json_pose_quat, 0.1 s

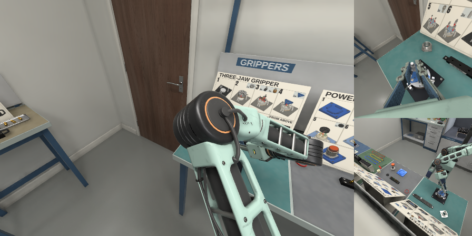R 515 180 129, 42 66 -63, 85 -52 2, 14. Base. Camera -5 180 605, 70 41 -59, 51 -86 0
{"arm": {"position": [0.515, 0.180, 0.129], "rotation": [0.202, -0.785, -0.444, -0.381], "gripper": 0.014}, "base": [0.000, 0.000, 0.000]}

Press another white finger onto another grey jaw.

{"arm": {"position": [0.503, 0.194, 0.123], "rotation": [0.206, -0.784, -0.449, -0.376], "gripper": 0.000}}
